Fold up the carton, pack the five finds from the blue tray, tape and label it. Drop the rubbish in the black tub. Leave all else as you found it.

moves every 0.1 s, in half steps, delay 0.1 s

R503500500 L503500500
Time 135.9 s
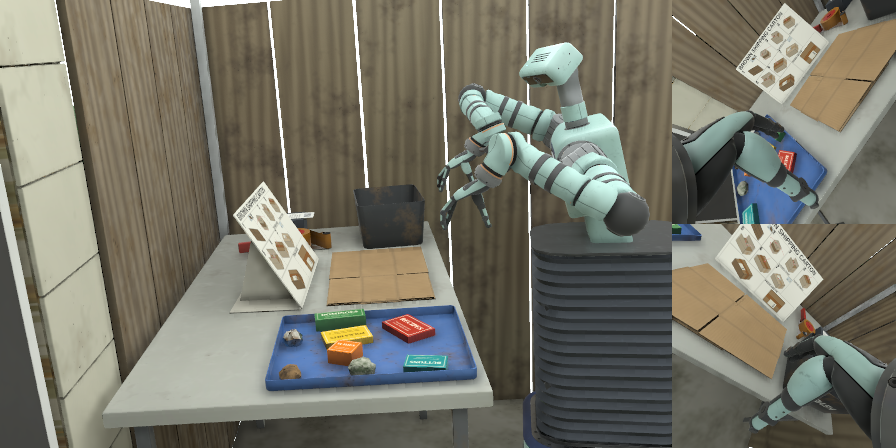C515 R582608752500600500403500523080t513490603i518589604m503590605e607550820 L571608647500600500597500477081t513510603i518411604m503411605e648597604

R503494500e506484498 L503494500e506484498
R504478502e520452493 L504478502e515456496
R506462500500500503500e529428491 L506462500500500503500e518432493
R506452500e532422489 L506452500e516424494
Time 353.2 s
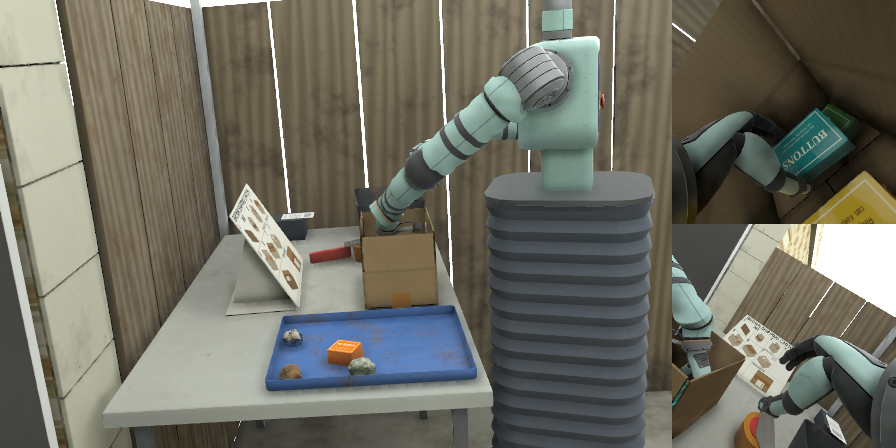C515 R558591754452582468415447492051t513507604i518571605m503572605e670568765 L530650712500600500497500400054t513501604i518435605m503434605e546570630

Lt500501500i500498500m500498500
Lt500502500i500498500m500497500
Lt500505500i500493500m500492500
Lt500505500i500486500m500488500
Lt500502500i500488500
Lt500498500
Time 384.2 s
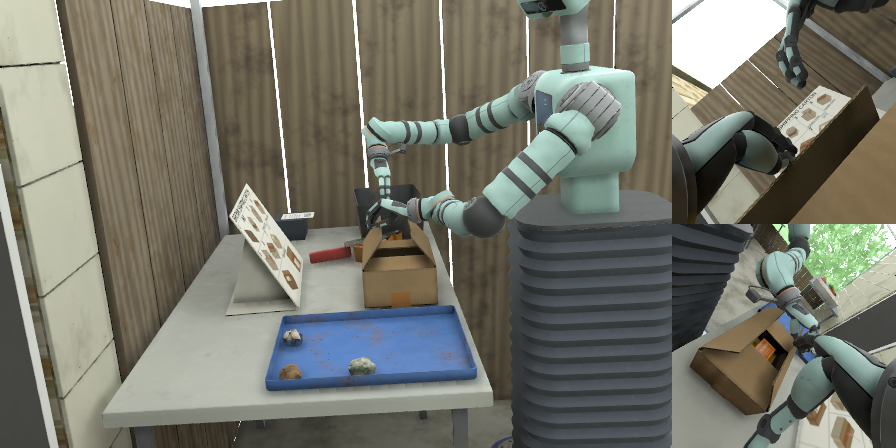C515 R528607731500600500497500400080t513470590i518608591m504609592e591570783 L518619696435573520570568479000t512463603i519457605m503458605e575595609

L530540501489500462500
L530540496488500461500e503502503
L530538493488500461500e498498501
L523540494490500466500
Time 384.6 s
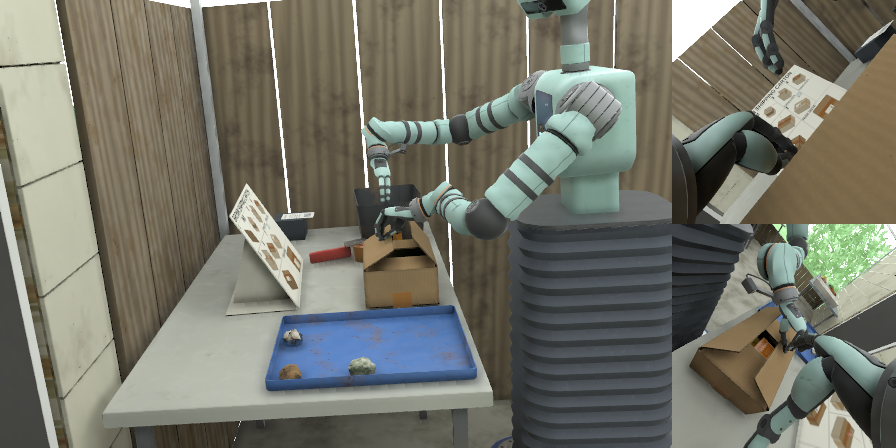C515 R527607731500600500497500400080t513470590i518608591m504609592e591570783 L524626695455588514585547474000t512462602i519457605m503458605e576595609

L516544497493500472500t501496498i499507497m500504498
L509532498494500484500t501491496i498512496m501506497
L503512497t502489495i498512495
L496484498t502488495i497511495m501507496
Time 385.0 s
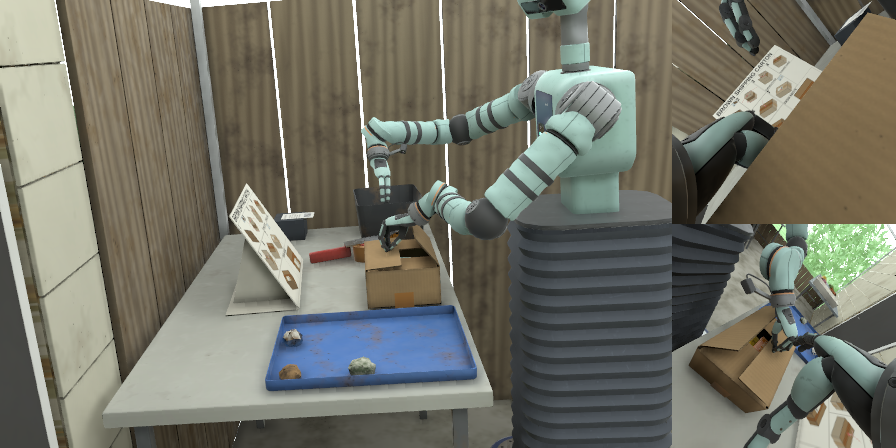C515 R528607731500600500497500400080t513470590i518608591m504609592e591570783 L527633695470595509591531472000t512461602i520459605m504458605e576596611

L489462499
L480454498t502488495e480478501
L470452499t503492497i498509496m500507497
L456448500t503497500i499506498m500505499
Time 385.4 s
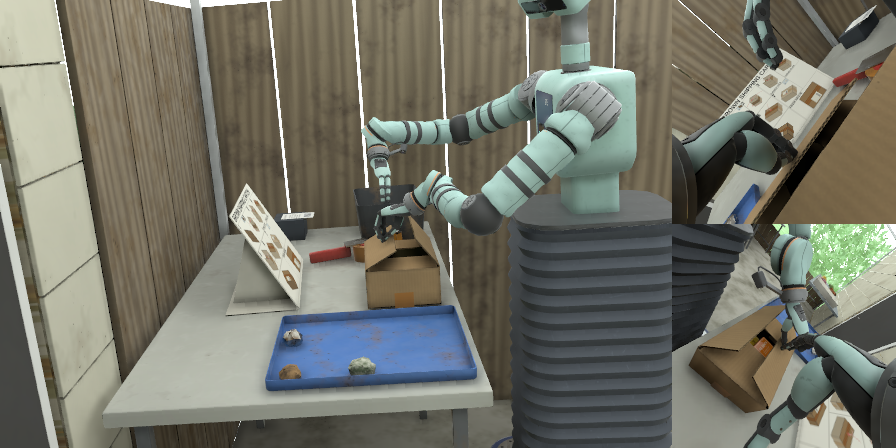C515 R528607731500600500497500400080t513470590i518608591m504609592e591570783 L523625695470595509591531472000t511460602i518461604m504458605e574593611

L450444500t503499500i500505498m500504499
L479436500t503502501i501500500m500501499
L507432499t502502500i500499500m500500499e486480499
L513456497i500498501
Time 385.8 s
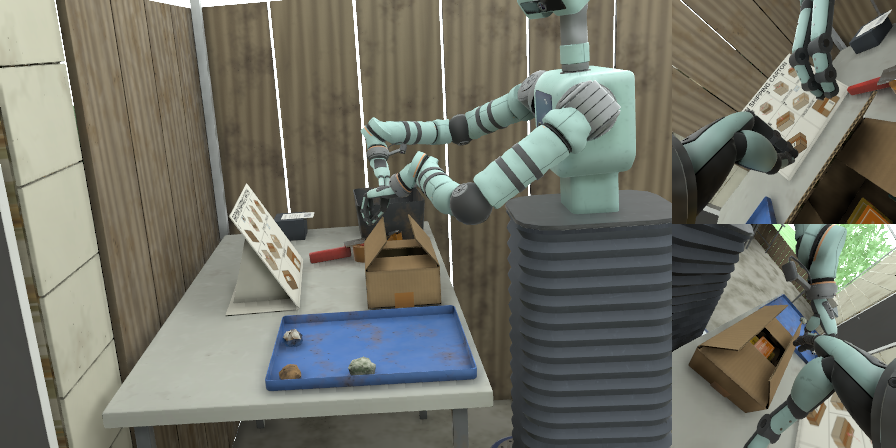C515 R527607731500600500497500400080t513470590i518608591m504609592e591570783 L516611695471595509591531472000t510463603i518461604m503459606e569587613

L506486498
L502498499t501500500
Lt501501500i501500500
hold
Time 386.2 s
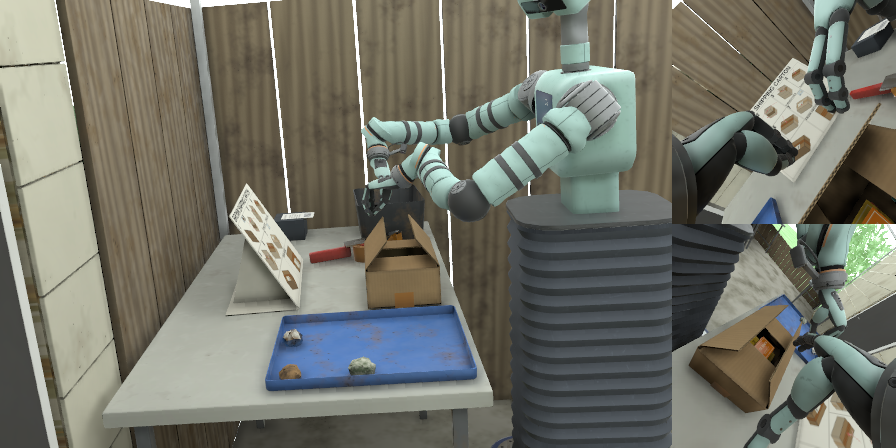C515 R527607731500600500497500400080t513470590i518608591m504609592e592570783 L517608695470595509591531472000t511463602i518459605m503458605e568585612

hold
R503498497
L504500499
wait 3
R515484506495510504500t500505505i500496504m500494505 L494490474505506509500
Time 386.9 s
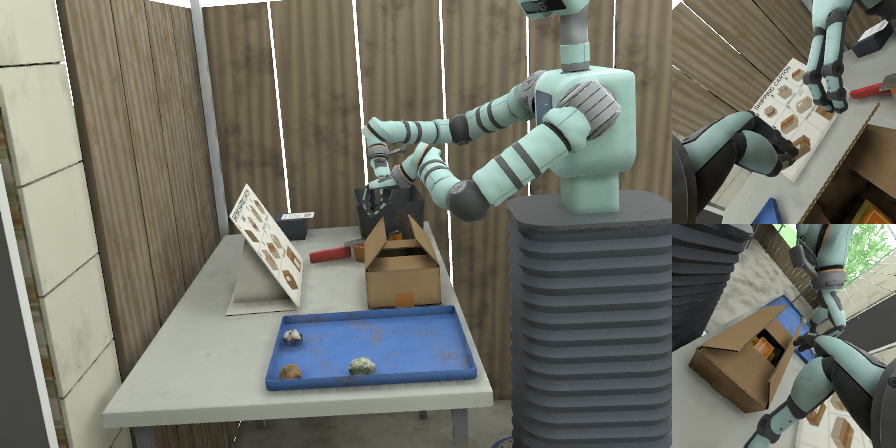C515 R528607730500600500497500400080t513470590i518608591m504609592e591570783 L518608695470595509591531472000t511464602i519460605m503459605e568586612

R527468514491520508500t500510508i500491508m500489509 L489482447510514518500
R538468520486524509500t500511508i500489508m500488509 L501482423512514524500
R542478525482526507500t500509505i500487508m500487508 L511484407513510525500e529500382
R537492529478526502500i500486508m500487506 L522488398514500520500i500499500e541502387
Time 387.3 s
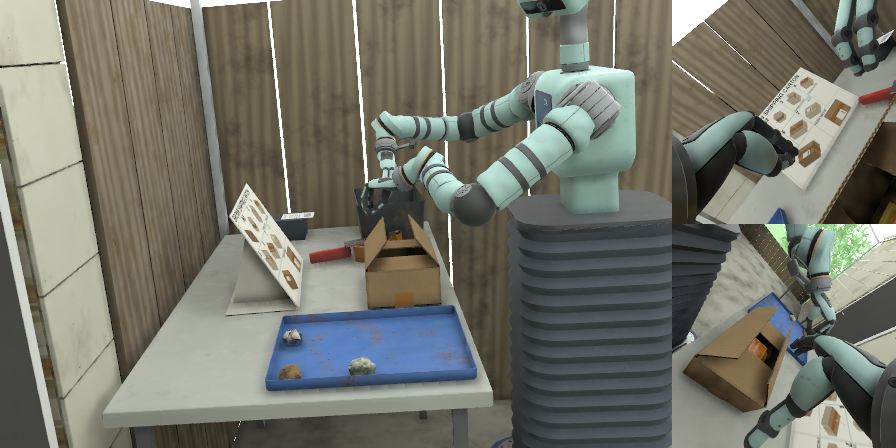C515 R532602733494600494485493401080t512477597i518601597m504601599e600569790 L516604685461590517584543468000t511464602i519460605m503459605e569586598

R528500531476522496500t500504502i500489506m500487504 L529490395512490511500e554510403
R520500533475516489500t500504502i500489504m500488502 L525490393509476505500e556516424
R511496532477512485500t500506503i500488501m500489500 L519488395507466499500e552516446
R503488526480508485500t500507503i500489500m500488500 L510484409505464496500e539514465
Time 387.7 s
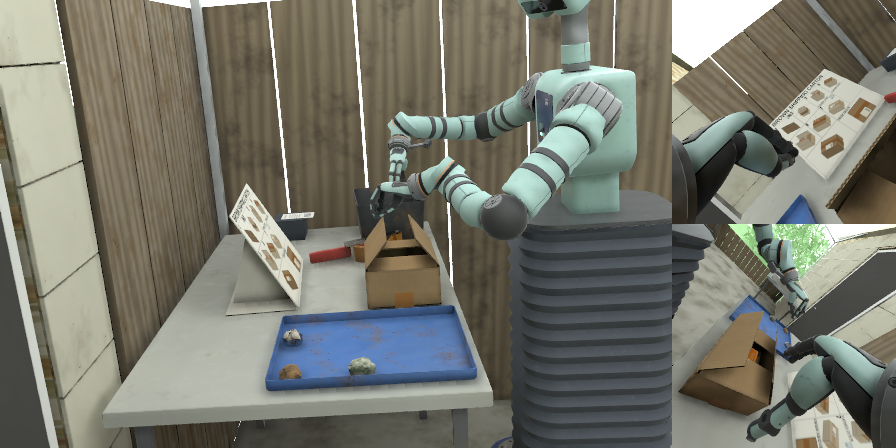C515 R539600740495597476467475409080t513485601i518585605m504584605e615571796 L521601660450584520582554481000t511464602i519461605m503459605e583588573

R498484520486504486500t500509503i500489500m500488500 L501482426502468496500e524510482
R499490511492502491500t500510502i500494500m500493500 L498490457500480497500t500501500
R500496503t500509501i500494500m500495500
Rt500509501i500495500m500497500 L502500499
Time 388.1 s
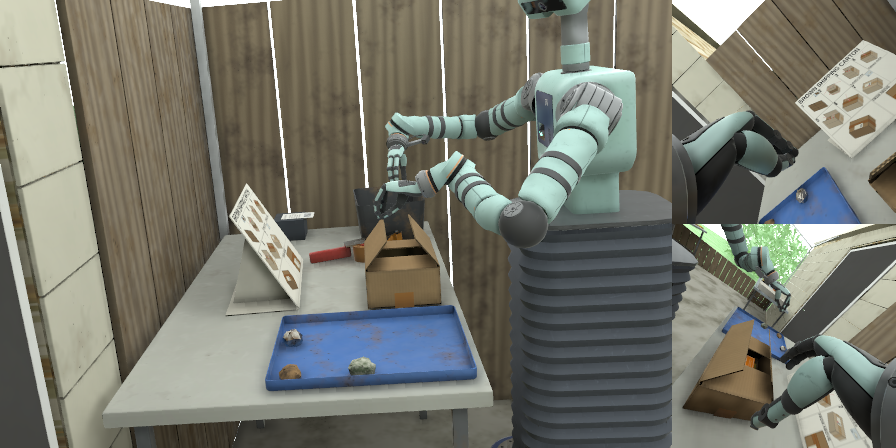C515 R539597744502594467462470413065t513495604i518573605m504572605e614570796 L521598647449585513586552497000t511464602i519461605m503459605e586589570

Rt500511500
Rt500504500
Rt501500500 L502500499
R503494500t500503500e501492502 L502492499e517516511
